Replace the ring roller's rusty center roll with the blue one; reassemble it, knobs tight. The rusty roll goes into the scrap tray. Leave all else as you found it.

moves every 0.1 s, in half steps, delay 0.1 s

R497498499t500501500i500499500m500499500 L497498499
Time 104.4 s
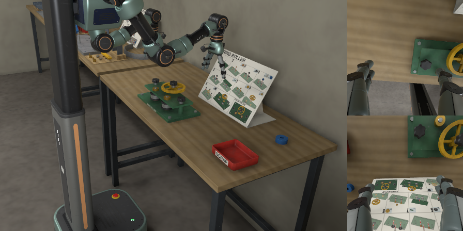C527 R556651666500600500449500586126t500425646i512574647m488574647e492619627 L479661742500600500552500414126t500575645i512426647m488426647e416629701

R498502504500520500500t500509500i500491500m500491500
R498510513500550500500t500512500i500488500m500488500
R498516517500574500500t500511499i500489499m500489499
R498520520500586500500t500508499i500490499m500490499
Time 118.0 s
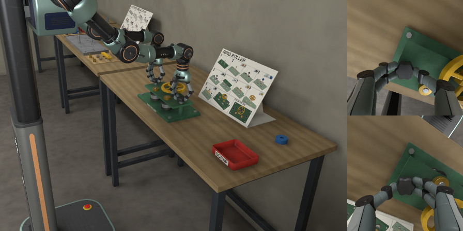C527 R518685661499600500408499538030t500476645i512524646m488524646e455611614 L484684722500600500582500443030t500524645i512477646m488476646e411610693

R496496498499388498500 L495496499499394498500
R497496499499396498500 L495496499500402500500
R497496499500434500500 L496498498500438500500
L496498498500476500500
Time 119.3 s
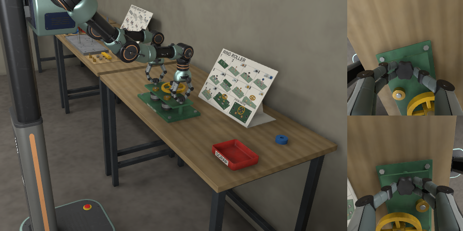C527 R518684661499600500409499458030t500476645i512524646m488524646e455610614 L484684722500600500598500519030t500524645i512477646m488476646e411610693

hold
Rt500517494i500486496m500486496 Lt500481494i500514496m500514496
Rt500506498i500495499m500495499 Lt500494498i500505499m500505499
Rt500499500i500501500m500501500 Lt500501500i500499500m500499500
Rt500498500i500502500m500502500 L496498498t500502500i500498500m500498500
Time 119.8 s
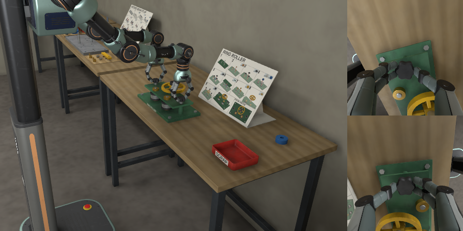C527 R518684661499600500409499458032t500475645i512524646m488524646e455610614 L484684722500600500598500519032t500526645i512477646m488476646e410611693

Rt500498500i500503500m500503500 Lt500502500i500496500m500496500
Rt500497500i500504500m500504500 Lt500503500i500495500m500495500
Rt500495500i500504500m500505500 Lt500505500i500495500m500495500
Ri500504500
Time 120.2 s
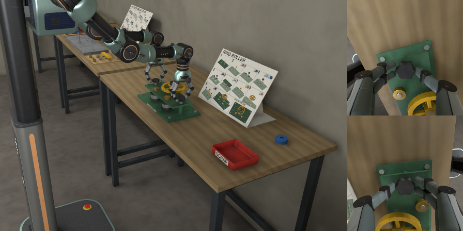C527 R518684661499600500409499458039t500472645i512528646m488528646e455610614 L484684722500600500598500519040t500529646i512472647m488472647e411610693

Lt500502500i500498500m500498500
hold
R497498499500506500500 L497496499500508500500
R497498499500544500500 L497496499500548500500
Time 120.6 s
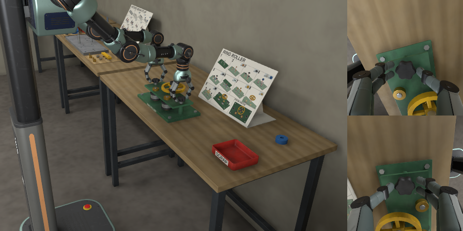C527 R518684661499600500409499459045t500468645i512531646m488531646e455610614 L484684722500600500598500518045t500532646i512470647m488470647e411610693

R496496498502584499500 L497498499502592499500
R496496498499602498500 L497498499502610499500
R496498498500606500500 L498498497500614500500
R497498499500606500500 L498498497500614500500
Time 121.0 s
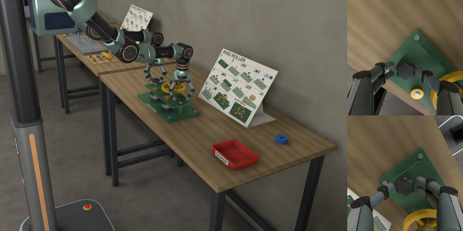C527 R518684661500600500402500520046t500468645i512531646m488531646e455611614 L484684722500600501588500452045t500532646i512470647m488470647e410611693

R497498499500606500500 L497498499500614500500
R497496499500608500500 L497498499500616500500
R496498498500606500500 L497496499500614500500
R497498499500604500500 L497496499500614500500
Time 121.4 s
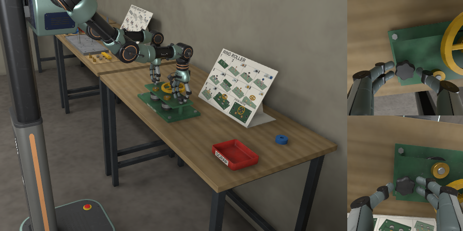C527 R518684661500600500446500584046t500468645i512531646m488531646e454611614 L484685722501600500520500402045t500532646i512470647m488470647e410611693

R497498499500606500500 L497498499500616500500
R497496499500606500500 L497498499502614499500
R499496498500608500500 L497498499502616499500
R499496498500606500500 L496498498501614502500
